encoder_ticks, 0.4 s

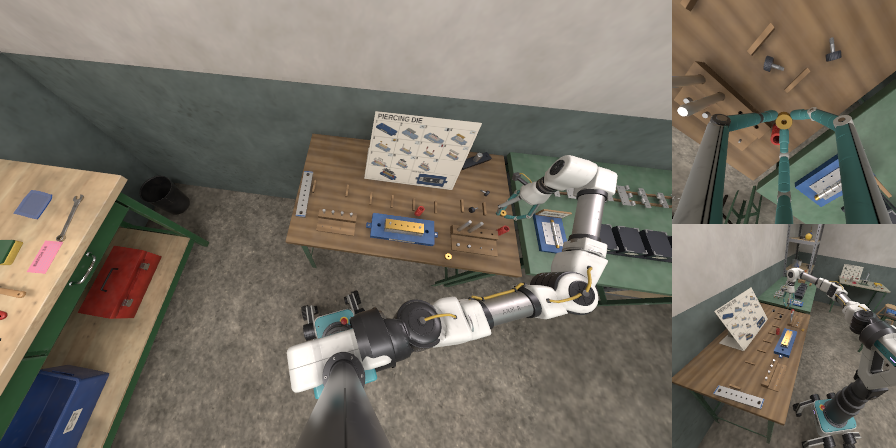R joints 84 98 -69 59 -93 97 -121, 332 -792 90, 0 -1 -100, -13 -99 1, 22, tips 0 -17 199, 15 9 200, -15 9 199. Torso joints 259. Base. Camera 133 -29 938, 36 -9 -93, -26 -97 -1
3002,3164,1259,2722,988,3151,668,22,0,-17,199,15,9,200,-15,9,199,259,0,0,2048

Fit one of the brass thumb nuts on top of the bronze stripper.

2984,3187,1271,2951,1030,3156,752,7,0,-9,197,4,3,196,-6,4,196,259,0,0,2048
